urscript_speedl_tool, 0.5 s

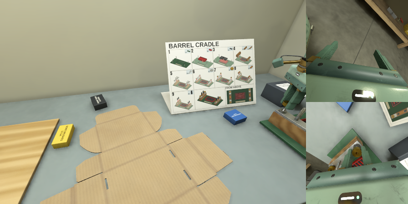R 477 281 403, 0 100 0, 27 0 96, 26. L -285 852 -419, 29 51 -81, -82 -31 -48, 110. Base. Head -14 34. Camera 1235, 0 56 83, 100 0 0

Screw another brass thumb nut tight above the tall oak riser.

speedl(in_tool([0.000, -0.001, 0.024, 0.00, 0.00, 0.00]), a=5) # right
rq_move(255) # right
speedl(in_tool([0.000, 0.000, 0.000, 0.00, 0.00, 0.00]), a=5) # left
rq_move(0) # left
set_base([0.000, 0.000, 0.000])
set_head([0.00, 0.00])
